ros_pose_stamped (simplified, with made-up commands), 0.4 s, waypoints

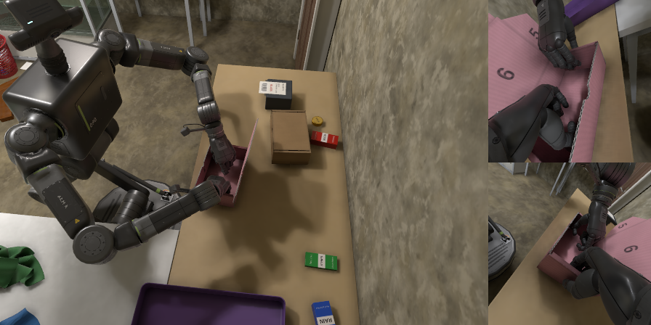R 482 -85 40, 1 1 -100, -6 100 0, 4, tips 15 39 123, 21 57 125, 4 57 124, -12 58 120, -28 56 109. L 463 57 18, -2 1 -100, -69 72 2, 18, tips 17 -24 106, 17 -70 108, 6 -44 74, -10 -40 66, -21 -39 60. Base. Camera 715 -625 1053, -14 57 -81, 97 25 1
right_pose: {position: {x: 0.4818, y: -0.0849, z: 0.0398}, orientation: {x: -0.032, y: 0.999, z: 0.002, w: 0.005}}
right_gripper: {position: 0.0036}
right_thumb: {thumb_x: 0.0150, thumb_y: 0.0386, thumb_z: 0.1233}
right_index: {index_x: 0.0206, index_y: 0.0571, index_z: 0.1247}
right_middle: {middle_x: 0.0044, middle_y: 0.0573, middle_z: 0.1245}
right_ring: {ring_x: -0.0117, ring_y: 0.0583, ring_z: 0.1199}
right_little: {little_x: -0.0282, little_y: 0.0565, little_z: 0.1095}
left_pose: {position: {x: 0.4627, y: 0.0567, z: 0.0178}, orientation: {x: 0.372, y: -0.928, z: -0.007, w: 0.006}}
left_gripper: {position: 0.0180}
left_thumb: {thumb_x: 0.0167, thumb_y: -0.0239, thumb_z: 0.1063}
left_index: {index_x: 0.0168, index_y: -0.0702, index_z: 0.1079}
left_middle: {middle_x: 0.0062, middle_y: -0.0437, middle_z: 0.0744}
left_ring: {ring_x: -0.0099, ring_y: -0.0402, ring_z: 0.0664}
left_little: {little_x: -0.0209, little_y: -0.0393, little_z: 0.0598}
base: {forward: 0.0000, left: 0.0000, turn_left: 0.000}

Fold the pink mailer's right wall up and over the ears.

right_pose: {position: {x: 0.4812, y: -0.0856, z: 0.0326}, orientation: {x: -0.031, y: 1.000, z: -0.001, w: 0.003}}
right_gripper: {position: 0.0000}
right_thumb: {thumb_x: 0.0185, thumb_y: 0.0654, thumb_z: 0.1108}
right_index: {index_x: 0.0200, index_y: 0.0432, index_z: 0.1189}
right_middle: {middle_x: 0.0049, middle_y: 0.0512, middle_z: 0.1223}
right_ring: {ring_x: -0.0117, ring_y: 0.0578, ring_z: 0.1197}
right_little: {little_x: -0.0282, little_y: 0.0564, little_z: 0.1086}
left_pose: {position: {x: 0.4630, y: 0.0571, z: 0.0327}, orientation: {x: 0.372, y: -0.928, z: -0.007, w: 0.006}}
left_gripper: {position: 0.0179}
left_thumb: {thumb_x: 0.0164, thumb_y: -0.0240, thumb_z: 0.1063}
left_index: {index_x: 0.0171, index_y: -0.0695, index_z: 0.1085}
left_middle: {middle_x: 0.0062, middle_y: -0.0438, middle_z: 0.0745}
left_ring: {ring_x: -0.0099, ring_y: -0.0410, ring_z: 0.0661}
left_little: {little_x: -0.0207, little_y: -0.0393, little_z: 0.0598}
base: {forward: -0.0001, left: 0.0000, turn_left: 0.000}
